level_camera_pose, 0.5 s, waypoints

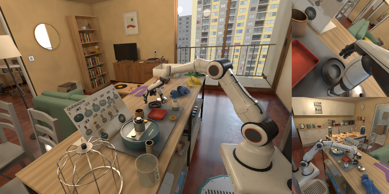R 28 543 1130, 0 100 0, -97 0 23, 126, tips 22 -7 177, 34 140 178, 9 140 178, -14 57 93, -31 55 85. Camera 1426, -3 40 92, 100 8 0
R507636532500600500403500523126t500500500i500500500m500500500r500500500l500500500

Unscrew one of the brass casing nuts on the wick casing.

R505633526500600501403500522108t500509500i500489500m500489500
